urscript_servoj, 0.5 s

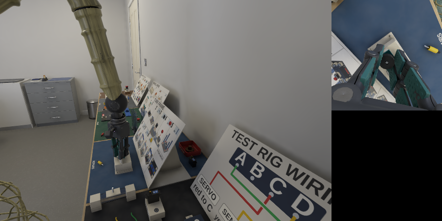R joints 134 -4 -4 124 32 -12 130, 585 -231 94, -1 1 -100, -33 94 1, 22. Torso joints 710. Camera 356 -850 520, 58 74 -34, 79 -61 1
servoj([2.3384, -0.0732, -0.0710, 2.1702, 0.5546, -0.2066, 2.2659])
rq_move(205)
set_torso([0.710])

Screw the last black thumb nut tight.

servoj([2.3405, -0.0736, -0.0758, 2.1699, 0.5420, -0.2099, 2.2498])
rq_move(177)
